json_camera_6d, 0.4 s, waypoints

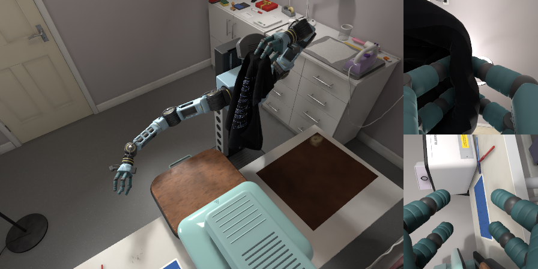R -398 277 1280, -8 87 -48, 9 49 87, 37, tips 19 -26 131, 19 26 131, -19 26 131, -19 -26 131. L 228 -312 1016, -83 52 -20, -19 -60 -78, 1, tips 18 0 128, 19 -16 129, -19 -18 130, -19 0 128. Camera 1991, -7 -66 -74
{"right": {"position": [-0.398, 0.277, 1.280], "rotation": [-0.992, -0.028, 0.120, 0.091, 0.491, 0.867], "gripper": 0.037, "thumb": [0.019, -0.026, 0.131], "index": [0.019, 0.026, 0.131], "middle": [-0.019, 0.026, 0.131], "ring": [-0.019, -0.026, 0.131]}, "left": {"position": [0.228, -0.312, 1.016], "rotation": [0.531, 0.606, -0.593, -0.187, -0.599, -0.779], "gripper": 0.001, "thumb": [0.018, 0.000, 0.128], "index": [0.019, -0.016, 0.129], "middle": [-0.019, -0.018, 0.130], "ring": [-0.019, 0.000, 0.128]}}

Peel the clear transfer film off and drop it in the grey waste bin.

{"right": {"position": [-0.403, 0.242, 1.243], "rotation": [-0.992, -0.028, 0.120, 0.091, 0.491, 0.867], "gripper": 0.037, "thumb": [0.018, -0.026, 0.131], "index": [0.019, 0.027, 0.131], "middle": [-0.019, 0.026, 0.131], "ring": [-0.019, -0.026, 0.131]}, "left": {"position": [0.225, -0.346, 0.979], "rotation": [0.532, 0.606, -0.592, -0.186, -0.599, -0.779], "gripper": 0.000, "thumb": [0.018, -0.015, 0.118], "index": [0.019, 0.012, 0.114], "middle": [-0.019, 0.012, 0.114], "ring": [-0.019, -0.025, 0.110]}}
